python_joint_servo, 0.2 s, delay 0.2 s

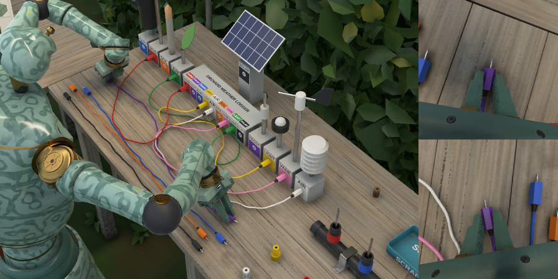R joints 128 73 -129 120 -150 105 -93, 461 -456 856, 14 -45 -88, -95 -31 1, 15. L joints 117 40 -118 107 -134 117 -58, 493 293 856, -5 46 -89, 99 11 0, 15. Torso joints 219. Base. Camera -197 -1362 2279, 39 59 -71, 81 -58 -3
right.servo_j([2.231, 1.275, -2.252, 2.089, -2.620, 1.840, -1.618])
right.gripper.move(0.015)
left.servo_j([2.044, 0.704, -2.060, 1.865, -2.336, 2.036, -1.020])
left.gripper.move(0.015)
torso.move(0.219)
base.move(0.000, 0.000, 0.000)

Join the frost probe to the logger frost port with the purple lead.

right.servo_j([2.266, 1.273, -2.242, 2.094, -2.608, 1.872, -1.664])
right.gripper.move(0.000)
left.servo_j([2.086, 0.714, -2.067, 1.877, -2.327, 2.046, -1.066])
left.gripper.move(0.000)
